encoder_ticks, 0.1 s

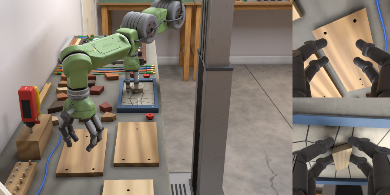R joints -57 -47 77 62 144 112 -74, 244 53 34, 0 0 -100, 6 -100 0, 22, tips 18 -19 146, 18 19 147, -18 20 147, -18 -20 147. L joints 55 15 58 17 35 -110 139, 381 625 90, 0 0 -100, 93 -37 0, 48, tips 18 32 147, 18 -32 147, -18 -32 147, -18 32 147. Torso joints 818. Base. Camera 203 1651 679, -1 -92 -40, -100 1 0
1404,1511,2924,2754,3683,3322,1211,22,18,-19,146,18,19,147,-18,20,147,-18,-20,147,2672,2221,2709,2240,2450,801,3624,48,18,32,147,18,-32,147,-18,-32,147,-18,32,147,818,0,0,2048

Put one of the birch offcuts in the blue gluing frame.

1403,1511,2923,2754,3683,3321,1212,26,18,-22,146,18,22,147,-18,-12,130,-18,12,130,2672,2221,2709,2239,2450,801,3624,48,18,32,147,18,-32,147,-18,-32,147,-18,32,147,818,0,0,2048
